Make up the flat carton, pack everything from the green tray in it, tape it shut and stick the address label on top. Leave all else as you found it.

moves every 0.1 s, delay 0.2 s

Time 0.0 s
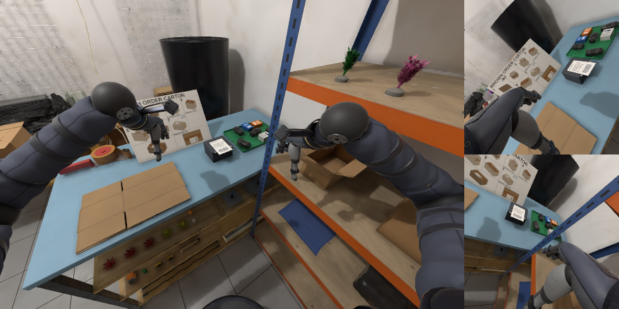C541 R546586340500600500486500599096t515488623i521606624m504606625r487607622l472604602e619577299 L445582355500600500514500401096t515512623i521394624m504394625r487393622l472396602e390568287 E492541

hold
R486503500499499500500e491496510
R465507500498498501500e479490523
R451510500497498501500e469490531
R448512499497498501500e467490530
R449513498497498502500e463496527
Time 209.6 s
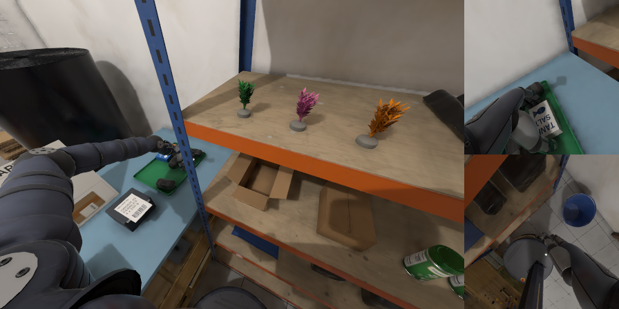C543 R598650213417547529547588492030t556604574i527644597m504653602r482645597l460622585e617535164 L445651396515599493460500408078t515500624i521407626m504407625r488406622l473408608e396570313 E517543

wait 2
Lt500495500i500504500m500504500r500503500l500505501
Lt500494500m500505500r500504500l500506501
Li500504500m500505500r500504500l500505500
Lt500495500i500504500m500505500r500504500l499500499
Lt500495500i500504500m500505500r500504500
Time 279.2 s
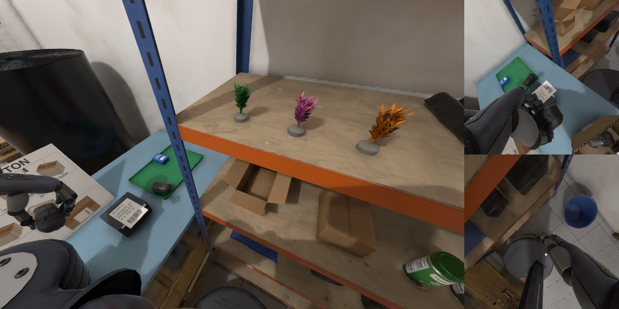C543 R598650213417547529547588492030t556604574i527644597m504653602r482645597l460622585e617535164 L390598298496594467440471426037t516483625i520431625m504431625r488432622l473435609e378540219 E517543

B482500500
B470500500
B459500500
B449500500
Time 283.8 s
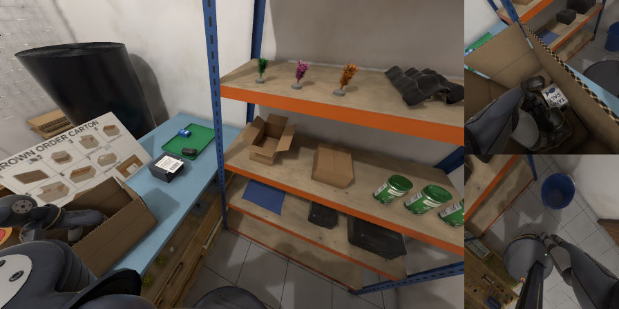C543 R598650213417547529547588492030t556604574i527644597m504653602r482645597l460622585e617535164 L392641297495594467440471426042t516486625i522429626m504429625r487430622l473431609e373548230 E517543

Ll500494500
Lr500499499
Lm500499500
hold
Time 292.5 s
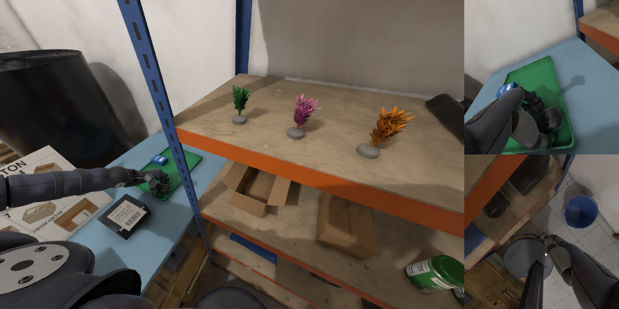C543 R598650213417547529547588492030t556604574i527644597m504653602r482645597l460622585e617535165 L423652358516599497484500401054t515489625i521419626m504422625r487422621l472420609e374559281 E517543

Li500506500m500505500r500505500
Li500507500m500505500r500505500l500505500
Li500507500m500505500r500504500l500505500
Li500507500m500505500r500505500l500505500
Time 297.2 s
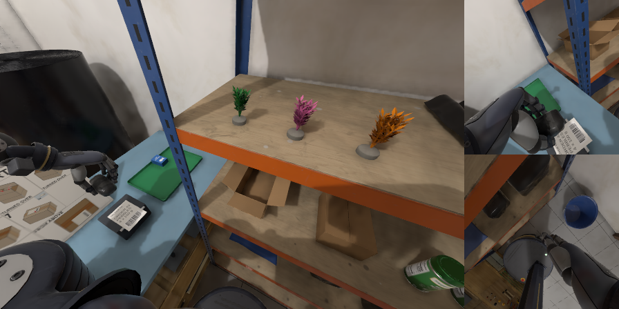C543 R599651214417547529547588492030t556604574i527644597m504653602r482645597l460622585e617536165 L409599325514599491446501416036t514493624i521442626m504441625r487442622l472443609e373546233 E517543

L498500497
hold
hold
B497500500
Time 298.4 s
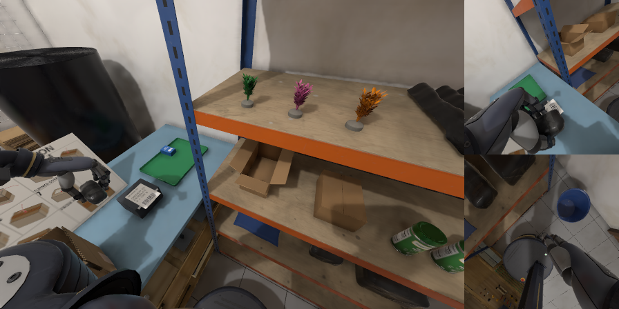C543 R598651213417547529547588492030t556604574i527644597m504653602r482645597l460622585e618535168 L406599319514599490441500419036t514493624i521442626m504441625r487442622l472443609e375546231 E517543

B440500498
Lm501504498r501505498l500501500 B445500499
B453500499
B462500499
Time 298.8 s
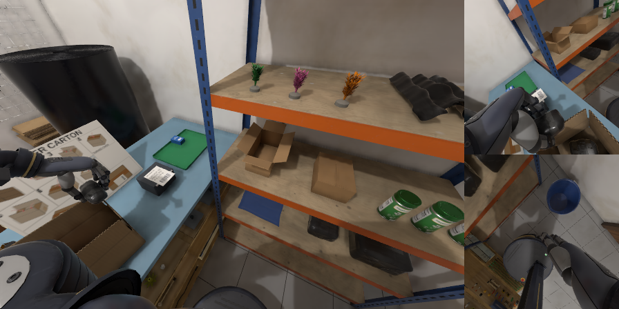C543 R599651214417547529547588492030t556604574i527644597m504653602r482645597l460622585e617536165 L406599319514599490441500419037t514493624i520442626m504441626r487442621l472443609e374547228 E517543

B473500499
B486500500
hold
hold
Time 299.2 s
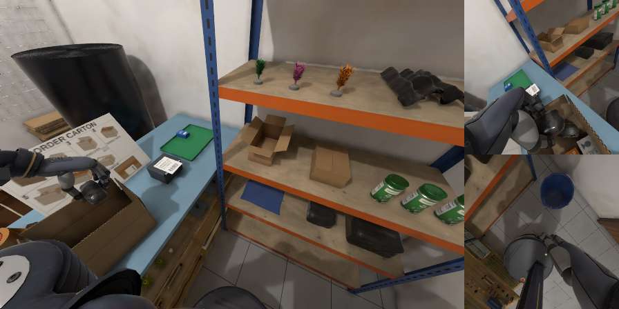C543 R599651214417547529547588492030t556604574i527644597m504653602r482645597l460622585e618536166 L406599319514599490441500419037t514493624i520442626m504441625r487442622l471443609e375547229 E517543

hold
hold
hold
hold
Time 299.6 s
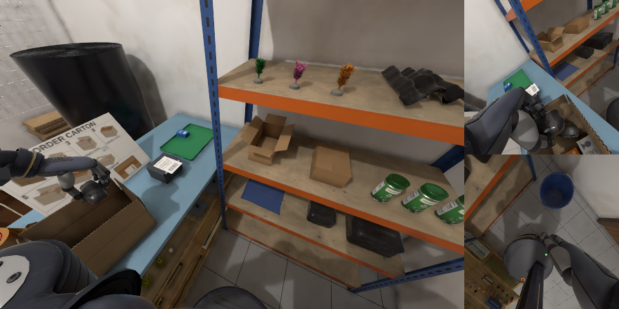C543 R598651213417547529547588492030t556604574i527644597m504653602r482645597l460622585e617535164 L406599319514599490441500419037t514493624i520442626m504441625r487442622l471443609e374546227 E517543

hold
hold
hold
hold
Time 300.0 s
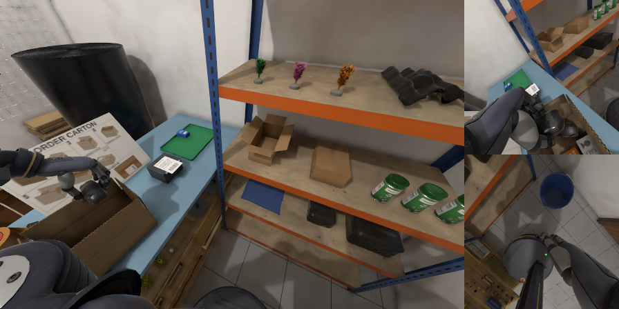C543 R598651213417547529547588492030t556604574i527644597m504653602r482645597l460622585e617535164 L406599319514599490441500419037t514493624i520442626m504441625r487442622l471443609e374546228 E517543

L499513496500499500500
L499528494
L501538496
L504543500
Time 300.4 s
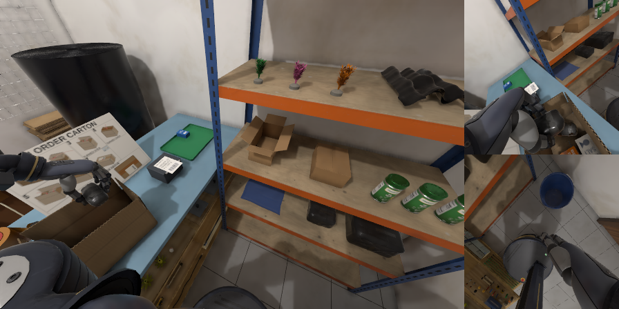C543 R598651213417547529547588492030t556604574i527644597m504653602r482645597l460622585e617535165 L405602318514599490442500419037t514493624i520442626m504441625r487442622l471443609e374547227 E517543

L505545502
L504544502
L503539501t499472497l502501500
L502533500
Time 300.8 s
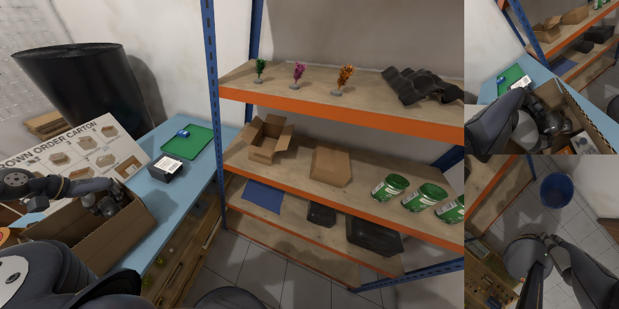C543 R598651213417547529547588492030t556604574i527644597m504653602r482645597l460622585e617536165 L407620318514598490442500419037t514493624i520442626m504441625r487442622l471443609e373549230 E517543

L501529500
L499525500
L500519500
L500513500
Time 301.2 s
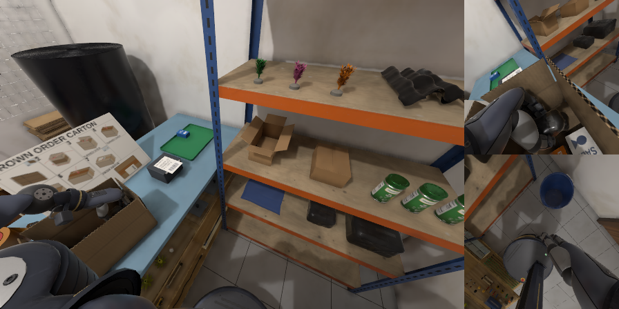C543 R598651213417547529547588492030t556604574i527644597m504653602r482645597l460622585e617535165 L408638318514598490442500419037t515493625i520442626m504441625r487442622l472443610e371552237 E517543

L500506500
L500501500
hold
Lt499472496r501506497l500501500
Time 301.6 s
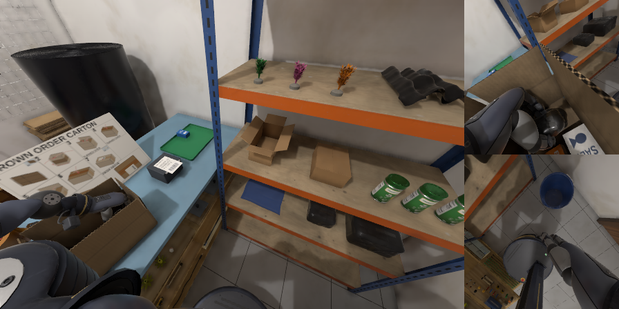C543 R598651213417547529547588492030t556604574i527644597m504653602r482645597l460622585e617535165 L407643318514599490442500419037t515493625i520442626m504441625r487442622l472443610e371554239 E517543

Lt499479498i500511496m500503499r501504498
Lt500493500i500504499m500501500r500501499
Lt500501500i500499500m500499500r500499500l501499500
Lt500502500i499498500m500498500r500498500l501497500
Lt500502500i499497500m500496500r500497500
Lt500503500i500496500m500495500r500496500l500495500
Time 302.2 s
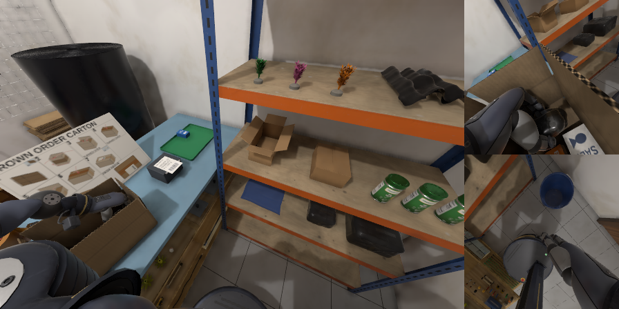C543 R598651213417547529547588492030t556604574i527644597m504653602r482645597l460622585e617536165 L407643318514599490442500419040t515495624i521440627m504441626r488441621l472442610e371554239 E517543

Lt500506499i500482499m500482499r500480500l498483500
Lt500507499i500479499m500474499l500480500
Lt500502500i500483499m500475498r500487500l500485500
Lt500496500i501492499m500480498r500492500l501491499
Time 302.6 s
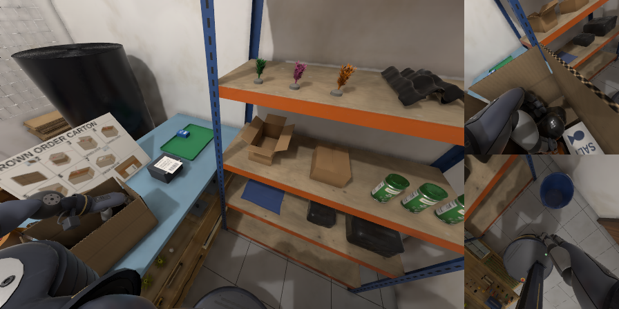C543 R598651214417547529547588492030t556604574i527644597m504653602r482645597l460622585e617536165 L407643318514599490442500419056t515500624i520429626m504430625r487428622l472429610e371554239 E517543

Lt500492501l500494499
L500500500t500492500
Lt500492500m499498500
Lm499501501
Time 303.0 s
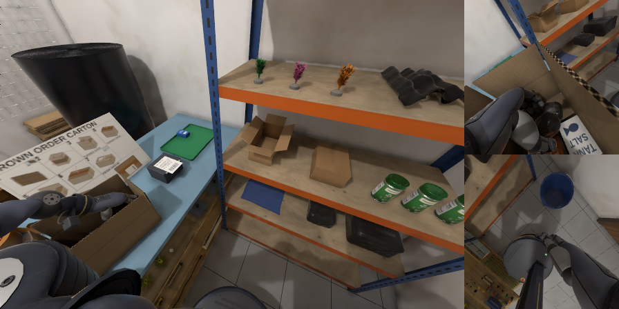C543 R598651213417547529547588492030t556604574i527644597m504653602r482645597l460622585e617536165 L407643318514599490442500419070t515497624i521416625m504408623r487417622l472416609e371554239 E517543

Lm499503501
Lm500505501
Lm500506501
Lm500506501
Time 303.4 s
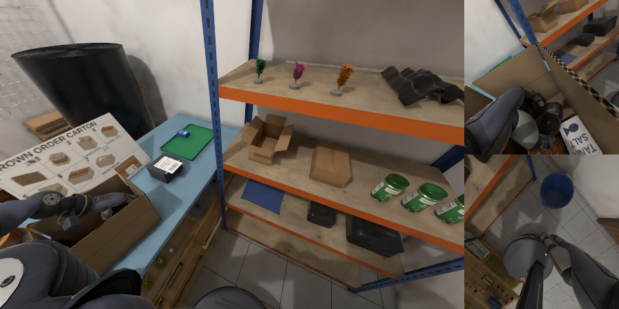C543 R598651213417547529547588492030t556604574i527644597m504653602r482645597l460622585e617536165 L407642318514599490442500419063t515491624i521416625m503409624r487416622l472415609e371554239 E517543

hold
hold
L500497500
L500486500
